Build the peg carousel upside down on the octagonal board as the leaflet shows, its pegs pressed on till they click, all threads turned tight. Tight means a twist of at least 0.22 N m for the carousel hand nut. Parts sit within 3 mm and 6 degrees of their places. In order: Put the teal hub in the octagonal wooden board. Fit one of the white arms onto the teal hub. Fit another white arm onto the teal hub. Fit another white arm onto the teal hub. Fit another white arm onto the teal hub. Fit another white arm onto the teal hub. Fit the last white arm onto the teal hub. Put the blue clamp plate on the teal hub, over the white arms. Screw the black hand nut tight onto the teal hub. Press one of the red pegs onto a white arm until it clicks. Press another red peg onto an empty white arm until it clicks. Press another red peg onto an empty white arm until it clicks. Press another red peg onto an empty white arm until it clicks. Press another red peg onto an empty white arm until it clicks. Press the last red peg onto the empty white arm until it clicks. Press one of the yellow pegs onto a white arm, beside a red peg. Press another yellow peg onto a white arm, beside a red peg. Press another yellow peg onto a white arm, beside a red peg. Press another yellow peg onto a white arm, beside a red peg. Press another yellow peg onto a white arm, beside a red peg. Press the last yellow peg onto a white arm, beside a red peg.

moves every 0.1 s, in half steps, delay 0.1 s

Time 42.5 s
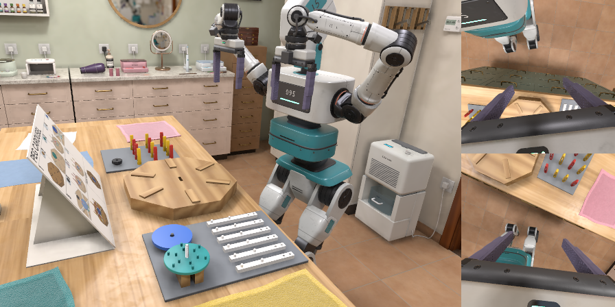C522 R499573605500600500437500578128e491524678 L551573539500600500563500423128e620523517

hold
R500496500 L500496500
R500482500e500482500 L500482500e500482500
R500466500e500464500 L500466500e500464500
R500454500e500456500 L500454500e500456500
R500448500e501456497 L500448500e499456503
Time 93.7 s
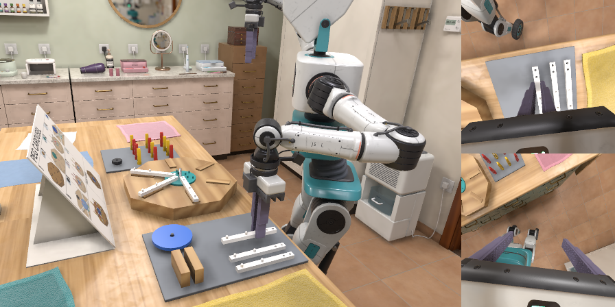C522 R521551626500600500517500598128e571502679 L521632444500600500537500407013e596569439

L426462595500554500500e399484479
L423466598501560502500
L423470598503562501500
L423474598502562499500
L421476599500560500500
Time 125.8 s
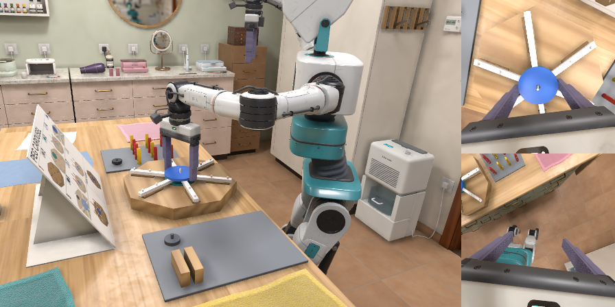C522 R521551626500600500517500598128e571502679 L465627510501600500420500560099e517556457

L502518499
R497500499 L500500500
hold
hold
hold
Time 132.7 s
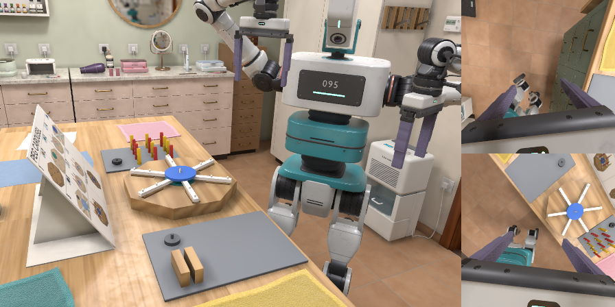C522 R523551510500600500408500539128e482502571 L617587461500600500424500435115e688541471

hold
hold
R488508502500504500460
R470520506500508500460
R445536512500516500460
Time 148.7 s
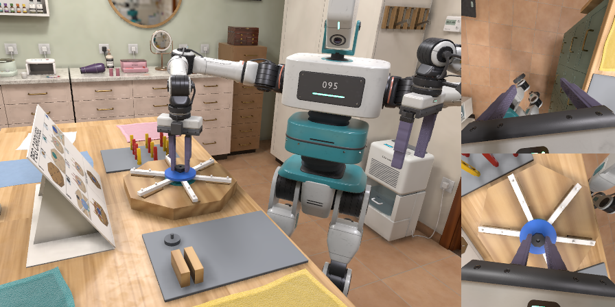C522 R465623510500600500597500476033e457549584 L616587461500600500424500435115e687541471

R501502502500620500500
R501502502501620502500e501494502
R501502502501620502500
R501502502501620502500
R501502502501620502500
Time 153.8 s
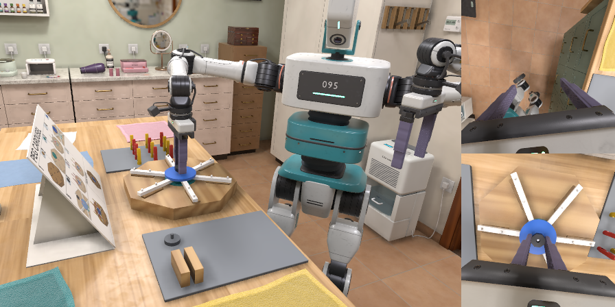C522 R465623510499600500466499594033e457550584 L616587461500600500424500435115e687541471

R500500500498612501500
R500500500498618501500
R500500500498620501500e501496502
R500500500498620501500
R500500500498620501500
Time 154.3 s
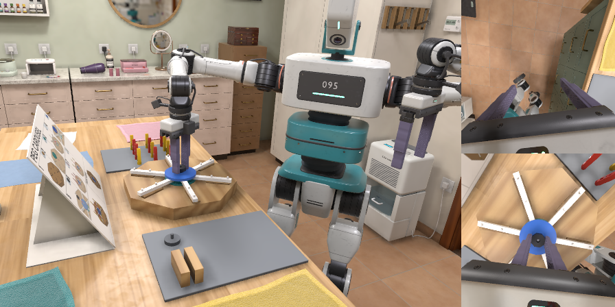C522 R465623510500600500564500577033e457549584 L616587461500600500424500435115e687541471

R500500500500620500500
R500500500501618502500e500496500
R501500502499618503500
R501500502499620503500
R501500502500620500500e501494497
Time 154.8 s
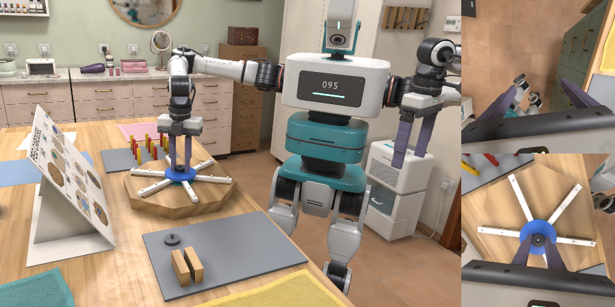C522 R465623510500600500597500477033e457549584 L616587461500600500424500435115e687541471

R501502502500620500500
R501500502500620500500
R501500502500620500500
R501500502502620499500e501494496
R500500500502620499500
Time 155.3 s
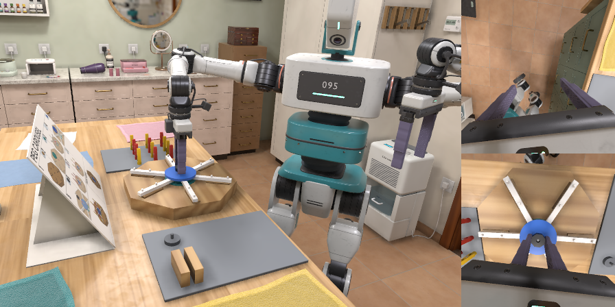C522 R465623510500600499521499402033e458549585 L616587461500600500424500435115e687541471

R500500500501618502500
R501500502501616502500
R501500502500608500500e501494497
R500500500500590500500
R500500500502554499500
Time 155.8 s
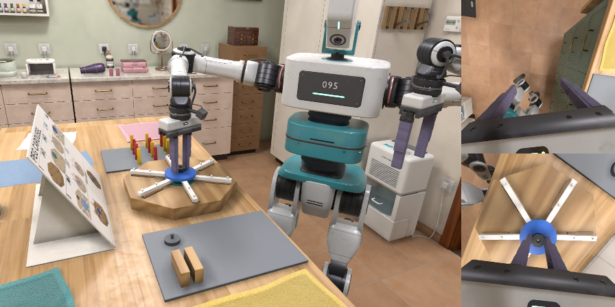C522 R465623510499600499423499436033e458548585 L616587461500600500424500435115e687541471

hold
hold
R500500500500500500500
hold
R500500500500500500516
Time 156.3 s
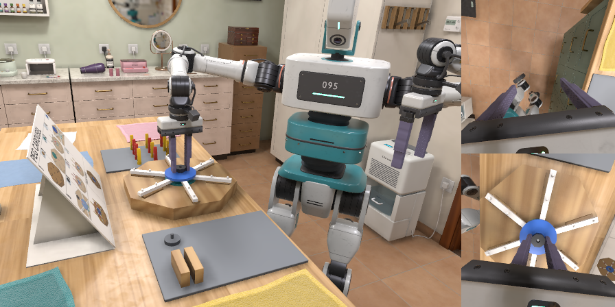C522 R465623510499600500410499456033e458548584 L616587461500600500424500435115e687541471

hold
hold
hold
hold
hold
R500500500502494499500
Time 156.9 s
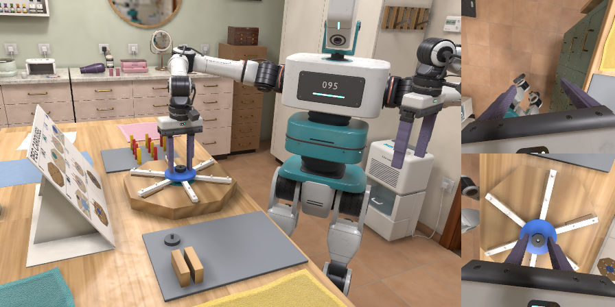C522 R465623510499600500410499456049e458548584 L616587461500600500424500435115e687541471

R500500500502462499500
R500500500500428500500
R500500500500402500500
R501500502500388500500e500500500
R500500500500382500500
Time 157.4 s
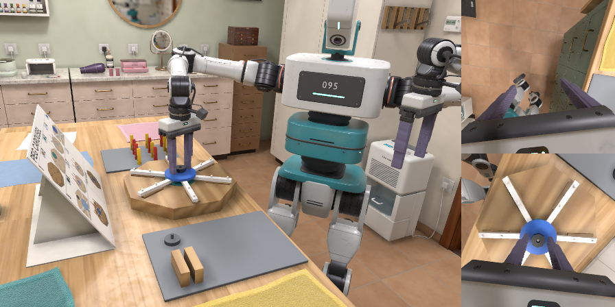C522 R465623510500600500441500420049e458549584 L616587461500600500424500435115e687541471

R500500500500380500500
R500502500500380500500
R500500500500380500500e501496502
R500500500500380500500
R500498500500380500500
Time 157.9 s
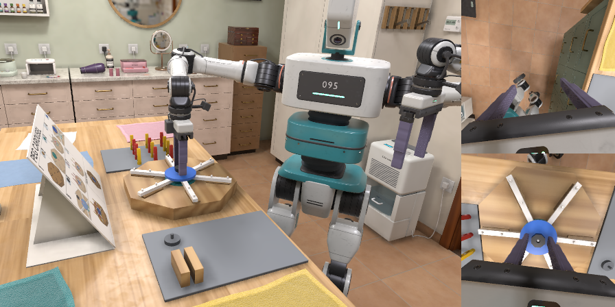C522 R465624510500600500546500411049e458549584 L616587461500600500424500435115e687541471

R500500500502382499500
R500500500502382499500
R500500500500380500500e500500500
R500500500500380500500
R500500500500380500500
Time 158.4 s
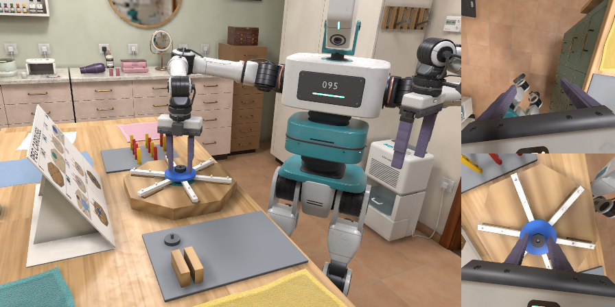C522 R465623510500600500600500503049e457549584 L616587461500600500424500435115e687541471

R500502500500380500500e501496502
R500500500500382500500
R502498499502382499500
R501500502502380499500
R500502500502382499500
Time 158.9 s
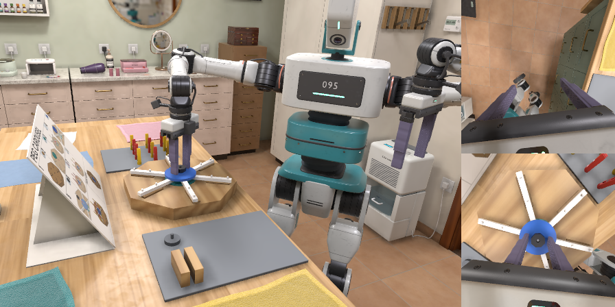C522 R465623510499600500541500591049e457549584 L616587461500600500424500435115e687541471

R500500500500394500500
R500500500500410500460e501494502
R500500500500446500460
R499500498500482500460
R500500500
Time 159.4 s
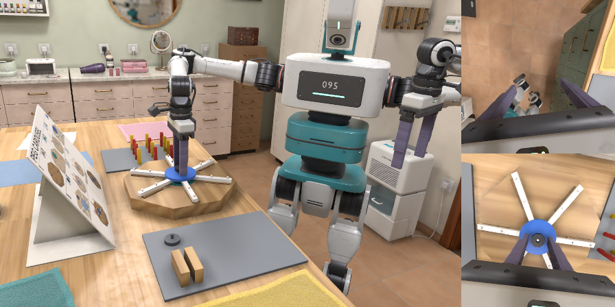C522 R465623510499600500457500590049e457549584 L616587461500600500424500435115e687541471

hold
R500500500500500500467
R500500500500506500500
R500500500500538500500
R500500500500572500500
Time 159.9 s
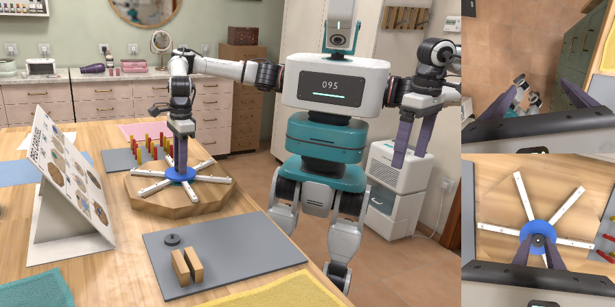C522 R465623510500600500457500590033e457549584 L616587461500600500424500435115e687541471

R500500500500598500500
R500500500500614500500
R500500500500618500500e500498500
R500500500498620501500
R500500500498620501500
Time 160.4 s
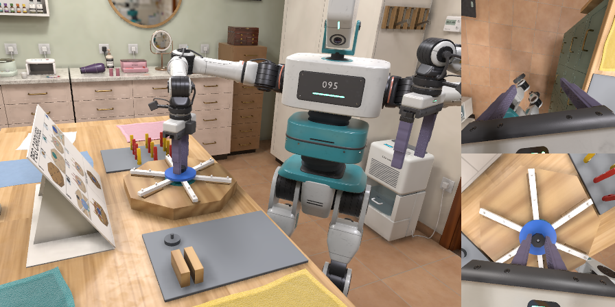C522 R465624510500600500545500589033e457550584 L616587461500600500424500435115e687541471

R500500500500620500500e501494502
R500500500500620500500
R500500500499620503500
R500500500499618503500
R500500500498618501500e501496502
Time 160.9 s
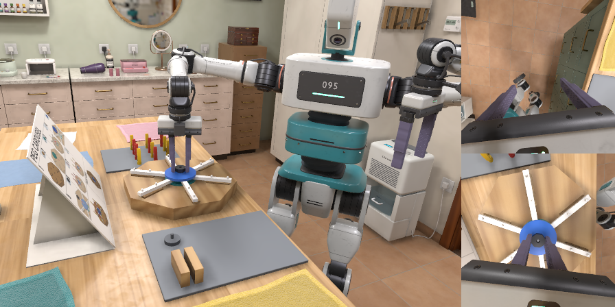C522 R465624510500600500600500498033e457549584 L616587461500600500424500435115e687541471

R500500500500620500500
R500500500501620502500
R500500500501620502500
R500500500499620503500e501494502
R500500500499620503500
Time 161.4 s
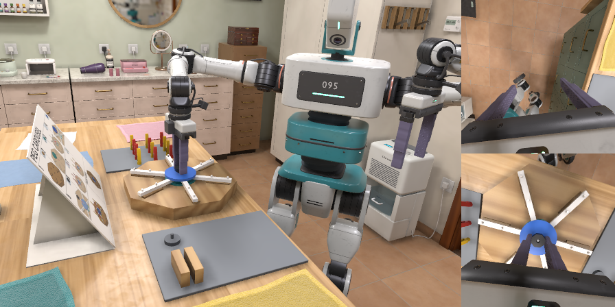C522 R465624510500600500542500409033e458549584 L616587461500600500424500435115e687541471

R500500500500620500500
R500500500500620500500
R500500500500618500500e500498500
R501500502501606502500
R500500500501590502500
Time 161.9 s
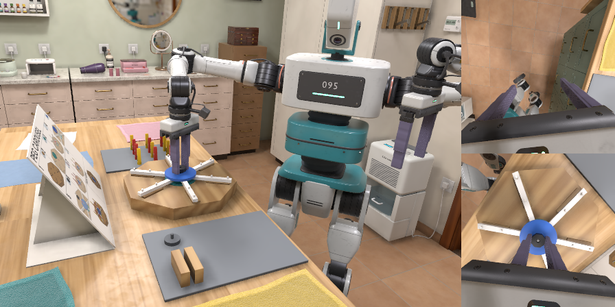C522 R465624510500600500437500423033e458549584 L616587461500600500424500435115e687541471

R500500500500554500500
hold
hold
hold
R500500500500500500516
hold
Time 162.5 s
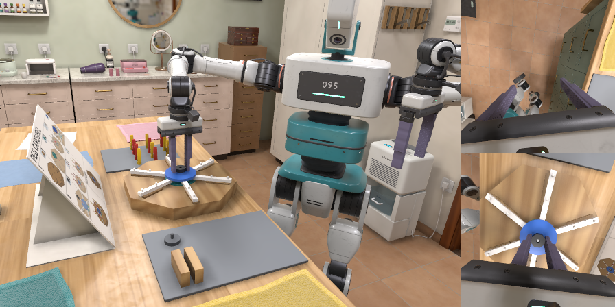C522 R465624510500600500410500456033e458549584 L616587461500600500424500435115e687541471

hold
hold
hold
hold
R500500500501480502500
R500500500503444501500e501494496
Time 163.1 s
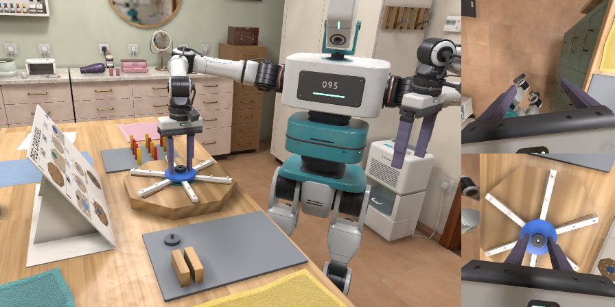C522 R465624510500600500410500456049e458549584 L616587461500600500424500435115e687541471

R501500502502412499500
R500500500500394500500
R500500500500384500500
R500500500502380499500e500496500
R500500500502380499500
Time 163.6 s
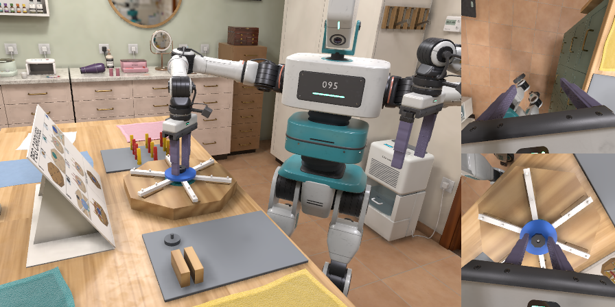C522 R465624510499600500470500405049e458549584 L616587461500600500424500435115e687541471

R500500500500382500500
R498500501500382500500
R500500500500380500500e501498502
R500500500500380500500
R502500499502380499500
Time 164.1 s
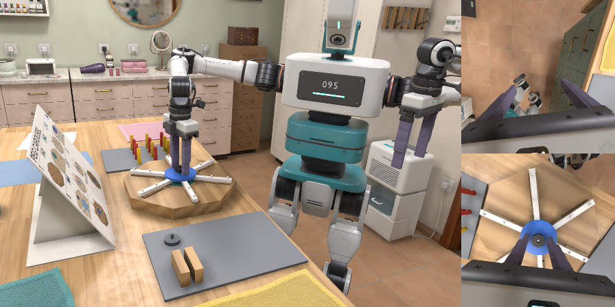C522 R465624510499600500573501432049e458549584 L616587461500600500424500435115e687541471

R500500500502380499500
R500500500500382500500e501496502
R500500500500382500500
R500500500502380499500
R500500500502380499500
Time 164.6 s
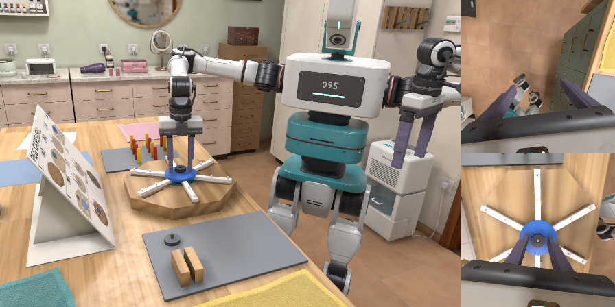C522 R465624510499600500593501536049e458549584 L616587461500600500424500435115e687541471

R500500500502380499500
R500500500500380500500
R500500500500382500500e501496502
R500500500502388499500
R500500500502398499500
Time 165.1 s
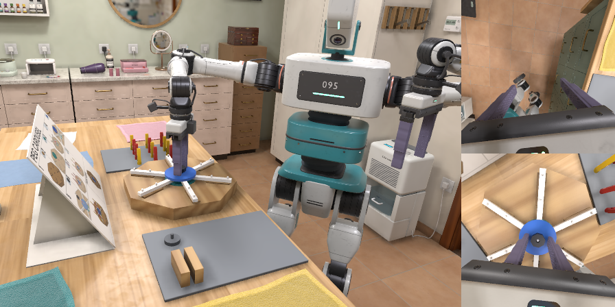C522 R465624510499600500508500600049e457550584 L616587461500600500424500435115e687541471

R500500500500428500460
R500500500500466500460
R500500500500492500460
R500500500500500500464
hold
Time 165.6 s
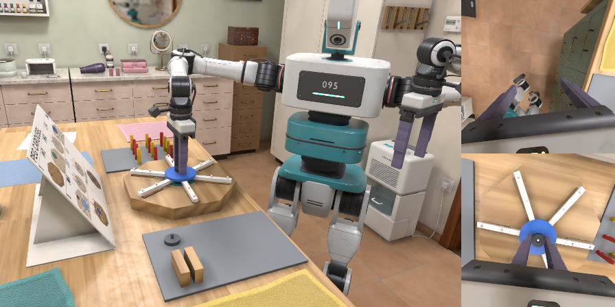C522 R465624510499600500455500589033e457550584 L616587461500600500424500435115e687541471

hold
R500500500500520500500
R500500500500556500500
R500500500500588500500
R500500500500608500500e501492502
R500500500498616501500
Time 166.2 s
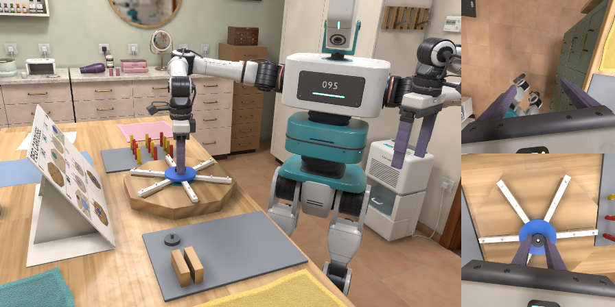C522 R465624510499600500492500600033e457550584 L616587461500600500424500435115e687541471

R500500500498620501500
R500502500498620501500
R500502500498620501500e501496502
R500502500498620501500
R500502500498620501500
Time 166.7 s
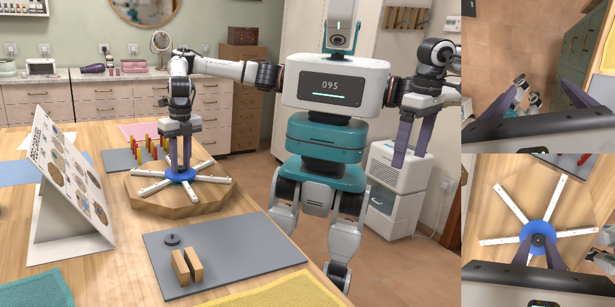C522 R465624510500600500586500552033e457549584 L616587461500600500424500435115e687541471

R501502502498618501500
R501502502501618502500e500498500
R501502502501620502500
R501502502501620502500
R501502502500620500500e501494502
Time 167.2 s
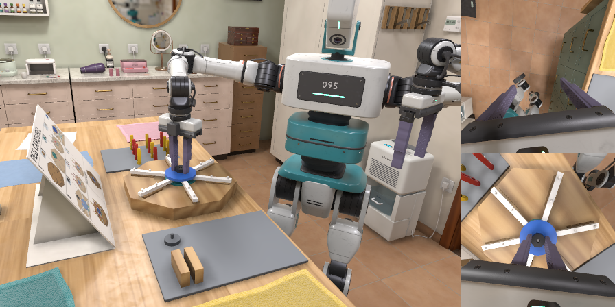C522 R465624510500600500584500446033e457549584 L616587461500600500424500435115e687541471

R501502502500620500500
R501502502501620502500
R501502502501620502500
R501502502501620502500
R500502500501618502500e501496496
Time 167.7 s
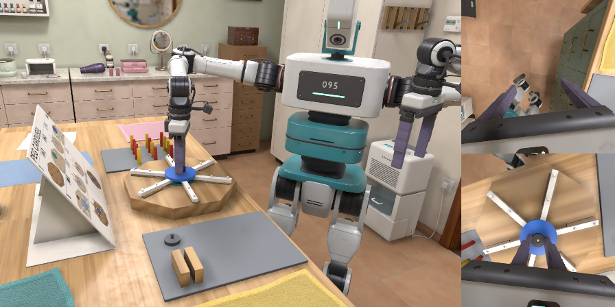C522 R465624510500600500487500401033e458549585 L616587461500600500424500435115e687541471

R500502500500612500500
R500502500500602500500
R500502500502572499500
R500500500503534501500
hold
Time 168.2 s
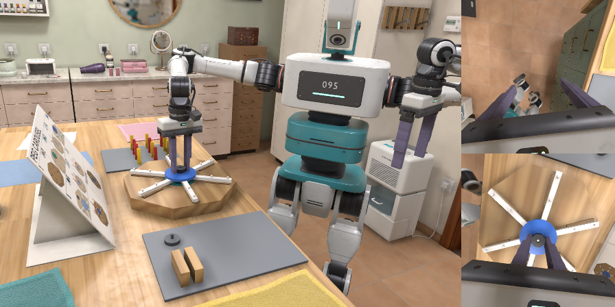C522 R465624510500600499412500452033e458549585 L616587461500600500424500435115e687541471

hold
R500502500500500500516
hold
hold
hold
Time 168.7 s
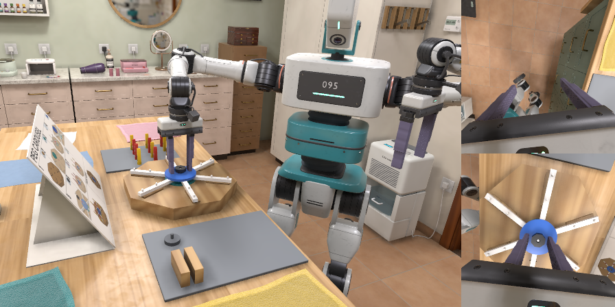C522 R465624510500600500410500456049e458549585 L616587461500600500424500435115e687541471

R500500500500494500500e501492497
R500500500500464500500
R500498500500432500500
R500500500502408499500
R500500500500394500500
